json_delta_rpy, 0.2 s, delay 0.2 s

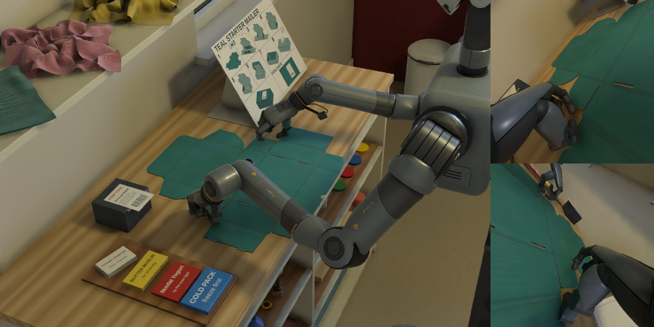R 651 -196 12, 35 5 -93, 59 77 26, 30, tips 19 14 108, 27 77 109, 6 44 75, -13 40 67. L 643 211 3, -1 2 -100, -90 44 2, 1, tips 18 -34 108, 25 -58 109, 6 -44 75, -13 -40 67. Base. Camera -134 1408 1248, 38 -70 -60, -89 -45 -5

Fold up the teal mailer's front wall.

{"right": {"position": {"x": -42.1, "y": 16.6, "z": 10.6}, "rotation": {"roll": 0.9, "pitch": 2.5, "yaw": -4.8}, "grip": 0.30, "thumb": {"thumb_x": -4.9, "thumb_y": 3.3, "thumb_z": -0.8}}, "left": {"position": {"x": -9.4, "y": -27.7, "z": 16.0}, "rotation": {"roll": -0.2, "pitch": 0.1, "yaw": -9.1}, "grip": 0.26, "thumb": {"thumb_x": -1.1, "thumb_y": 10.5, "thumb_z": 1.0}, "index": {"index_x": 0.3, "index_y": -11.0, "index_z": 1.4}}, "base": {"forward": -0.2, "left": 0.0, "turn_left": -0.1}}
